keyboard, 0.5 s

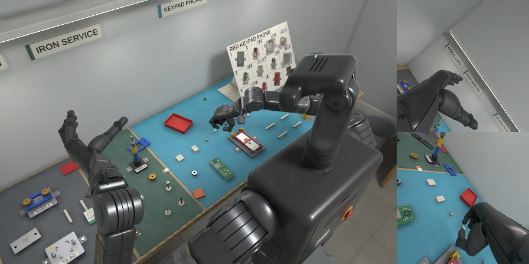R 101 881 886, -3 100 4, -93 -5 36, 6, tips 17 32 106, 18 61 108, 6 43 74, -10 40 66, -21 39 59. L -219 443 477, 12 -7 99, 99 0 -12, 96, tips 15 12 123, 21 -106 124, 4 -106 125, -13 -107 122, -28 -104 102. Base. Camera 1743, 1 71 70, 100 -1 0

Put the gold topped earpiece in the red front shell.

R> a40 f15 s4 k2 e26 l1 x2 thumb 0 1 -1 middle 1 0 0 L> a1
